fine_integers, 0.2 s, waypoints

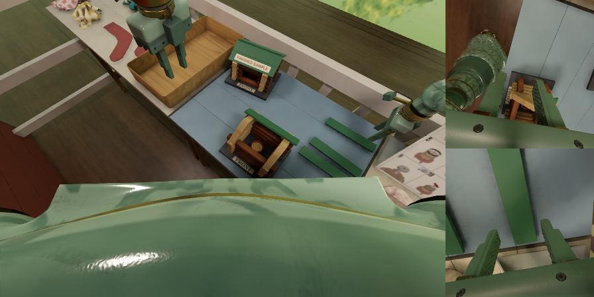R 370 -617 923, -1 1 -100, 74 -67 -1, 55. L 428 106 1189, 0 0 -100, 76 -65 0, 36. Base. Camera 90 -2 1466, 39 -1 -92, -2 -100 0
36986,-61691,92263,-28622,-12745,92,5484,42780,10620,118873,-28472,-13212,-62,3600,0,0,0

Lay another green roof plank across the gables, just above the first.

37023,-61542,86934,-28624,-12737,87,5484,42742,10630,118840,-28522,-13154,-11,3600,-2,-3,-9
